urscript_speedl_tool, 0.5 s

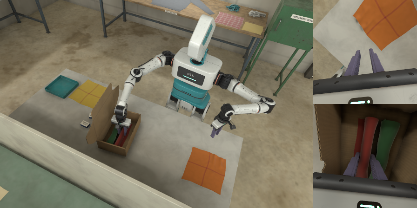R -157 1296 828, 0 100 0, -96 0 28, 36. L 475 1150 750, 0 100 -1, -82 0 -58, 30. Base. Camera 1327, 5 75 65, 100 -7 0

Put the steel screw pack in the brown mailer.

speedl(in_tool([0.000, -0.002, -0.077, 0.00, 0.00, 0.00]), a=5) # right
rq_move(183) # right
speedl(in_tool([0.000, 0.000, 0.000, 0.00, 0.00, 0.00]), a=5) # left
rq_move(196) # left
set_base([0.000, 0.000, 0.000])
